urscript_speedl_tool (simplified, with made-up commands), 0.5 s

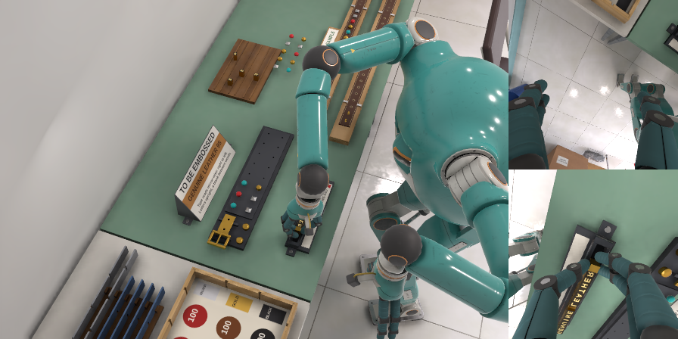R 117 1355 811, -8 100 2, -99 -7 -12, 8, tips 0 -13 145, 12 10 145, -12 13 147. L 258 1159 523, 0 100 0, -9 0 100, 126, tips 0 75 145, 12 -74 147, -12 -74 147. Base. Camera 1394, 0 80 60, 100 0 0

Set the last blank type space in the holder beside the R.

right: speedl(in_tool([0.000, 0.003, -0.001, 0.00, 0.00, 0.00]), a=5)
right: rq_move(235)
right: set_thumb([0.000, -0.009, 0.003])
right: set_index([0.000, 0.004, 0.000])
right: set_middle([0.000, 0.013, 0.004])
left: speedl(in_tool([0.000, 0.000, 0.000, 0.00, 0.00, 0.00]), a=5)
left: rq_move(0)
left: set_thumb([0.000, 0.000, 0.000])
left: set_index([0.000, 0.000, 0.000])
left: set_middle([0.000, 0.000, 0.000])
set_base([0.000, 0.000, 0.000])
